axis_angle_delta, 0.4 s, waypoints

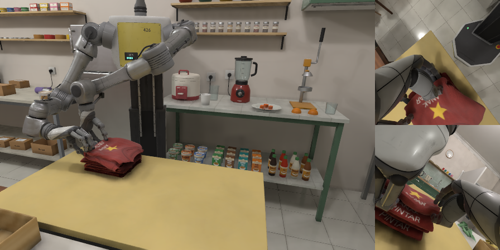R 536 -164 90, 20 64 -74, 23 71 67, 28, tips 15 31 133, 24 74 135, 6 76 135, -11 74 131. L 415 -134 84, 22 67 -71, 22 68 70, 17, tips 17 -40 131, 24 -72 134, 6 -73 133, -11 -76 131. Base. Camera 1389 186 472, -95 5 -31, 4 100 2

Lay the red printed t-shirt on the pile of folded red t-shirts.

right position: -0.5 -1.3 0.3; rotation: -0.98 0.17 0.01 1.1; gripper: 3.7; thumb: -0.1 -0.7 0.1; index: 0.0 0.3 0.0; middle: 0.0 0.2 0.0; ring: 0.0 0.3 0.0
left position: -0.3 -1.3 0.3; rotation: -0.78 0.62 0.00 1.2; gripper: 3.9; thumb: -0.3 1.6 0.3; index: 0.1 -0.5 0.1; middle: 0.1 -0.7 0.3; ring: 0.0 -0.2 0.0
base: 0.0 0.0 0.0
